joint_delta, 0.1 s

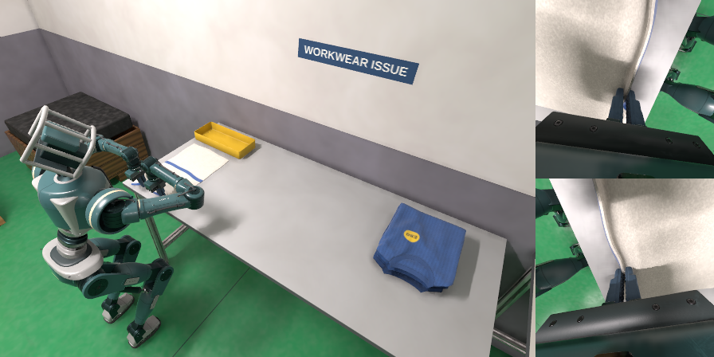R joints 79 31 -81 124 81 -99 1, 345 -79 816, 6 -2 -100, 100 0 6, 5. L joints 76 30 -79 124 78 -100 2, 345 71 814, 8 -1 -100, -100 -1 -8, 7. Torso joints 259. Base. Camera -272 -1182 1923, 62 43 -66, 58 -82 0

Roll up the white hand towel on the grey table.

R497502497497497502497501 L497500497495498502495500
